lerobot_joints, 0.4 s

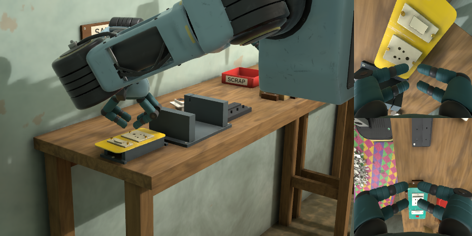R joints 104 91 -105 108 -90 89 -163, 397 -430 143, 0 0 -100, 100 0 0, 14, tips 19 -15 109, 19 15 109, -19 15 109, -19 -15 110. L joints 62 22 -73 90 -116 90 91, 480 50 39, 5 -9 -99, 88 48 0, 13, tips 19 14 109, 19 -15 109, -19 -14 109, -19 15 109. Torso joints 673. Base. Camera -311 898 434, 59 -75 -31, -79 -62 0
{"right_j1.pos": 103.6, "right_j2.pos": 90.6, "right_j3.pos": -104.6, "right_j4.pos": 107.8, "right_j5.pos": -89.8, "right_j6.pos": 88.7, "right_j7.pos": -162.9, "right_grip.pos": 12, "right_thumb_x.pos": 18.6, "right_thumb_y.pos": -15.0, "right_thumb_z.pos": 109.3, "right_index_x.pos": 18.6, "right_index_y.pos": 14.9, "right_index_z.pos": 109.3, "right_middle_x.pos": -18.6, "right_middle_y.pos": 15.1, "right_middle_z.pos": 109.2, "right_ring_x.pos": -18.6, "right_ring_y.pos": -15.4, "right_ring_z.pos": 109.5, "left_j1.pos": 61.9, "left_j2.pos": 22.1, "left_j3.pos": -73.3, "left_j4.pos": 90.2, "left_j5.pos": -116.5, "left_j6.pos": 89.5, "left_j7.pos": 91.5, "left_grip.pos": 11, "left_thumb_x.pos": 18.6, "left_thumb_y.pos": 14.4, "left_thumb_z.pos": 108.6, "left_index_x.pos": 18.6, "left_index_y.pos": -14.6, "left_index_z.pos": 109.0, "left_middle_x.pos": -18.6, "left_middle_y.pos": -14.5, "left_middle_z.pos": 108.9, "left_ring_x.pos": -18.6, "left_ring_y.pos": 14.6, "left_ring_z.pos": 109.2, "t1.pos": 673.3, "forward.pos": 0.0, "left.pos": 0.0, "turn_left.pos": 0.0}

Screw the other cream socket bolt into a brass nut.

{"right_j1.pos": 103.6, "right_j2.pos": 90.6, "right_j3.pos": -104.6, "right_j4.pos": 107.8, "right_j5.pos": -89.8, "right_j6.pos": 88.7, "right_j7.pos": -162.9, "right_grip.pos": 12, "right_thumb_x.pos": 18.6, "right_thumb_y.pos": -15.0, "right_thumb_z.pos": 109.2, "right_index_x.pos": 18.6, "right_index_y.pos": 15.0, "right_index_z.pos": 109.2, "right_middle_x.pos": -18.6, "right_middle_y.pos": 15.6, "right_middle_z.pos": 109.4, "right_ring_x.pos": -18.6, "right_ring_y.pos": -15.4, "right_ring_z.pos": 109.6, "left_j1.pos": 57.4, "left_j2.pos": 20.1, "left_j3.pos": -68.0, "left_j4.pos": 90.6, "left_j5.pos": -127.2, "left_j6.pos": 96.6, "left_j7.pos": 151.9, "left_grip.pos": 11, "left_thumb_x.pos": 18.6, "left_thumb_y.pos": 14.5, "left_thumb_z.pos": 108.5, "left_index_x.pos": 18.6, "left_index_y.pos": -14.7, "left_index_z.pos": 108.9, "left_middle_x.pos": -18.6, "left_middle_y.pos": -13.9, "left_middle_z.pos": 108.8, "left_ring_x.pos": -18.6, "left_ring_y.pos": 14.7, "left_ring_z.pos": 109.1, "t1.pos": 673.3, "forward.pos": 0.0, "left.pos": 0.0, "turn_left.pos": 0.0}
